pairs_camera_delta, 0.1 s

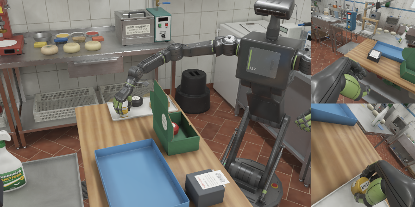R -172 41 1709, -2 87 49, -69 35 -64, 40, tips 15 18 125, 21 72 126, 4 74 126, -13 68 122, -28 70 109. L 585 68 1253, -63 45 64, 47 -43 77, 24, tips 15 -27 125, 21 -67 126, 4 -66 125, -12 -67 122, -28 -69 109. Base. Camera 1786, 1 -87 -50

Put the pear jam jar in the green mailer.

R: position x=+0 y=+1 z=+1 rotation rx=+0.1 ry=+0.0 rz=-0.1 grip=-16 thumb thumb_x=+1 thumb_y=+16 thumb_z=-4 index index_x=-1 index_y=-7 index_z=-2 middle middle_x=+0 middle_y=-3 middle_z=-1 ring ring_x=+0 ring_y=+1 ring_z=+0 little little_x=+0 little_y=-1 little_z=+0 | L: position x=+0 y=+0 z=+0 grip=-1 thumb thumb_x=+0 thumb_y=+0 thumb_z=+0 index index_x=+0 index_y=+0 index_z=+0 middle middle_x=+0 middle_y=+1 middle_z=+0 ring ring_x=+0 ring_y=+0 ring_z=+0 little little_x=+0 little_y=+0 little_z=+0
